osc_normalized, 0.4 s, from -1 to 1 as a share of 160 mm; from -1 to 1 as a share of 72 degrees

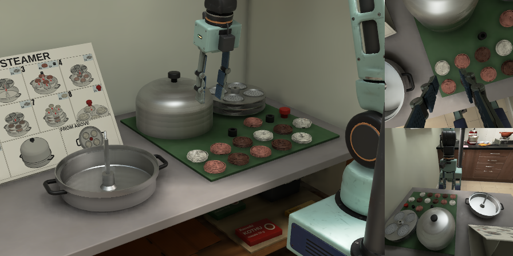R 496 49 188, 16 -1 -99, -7 -100 0, 46. Base. Camera -507 824 636, 75 -54 -40, -58 -81 0

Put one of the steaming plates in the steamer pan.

[0.376, -0.478, -0.009, -0.002, -0.027, -0.009, 0.34, 0.000, 0.000, 0.000]
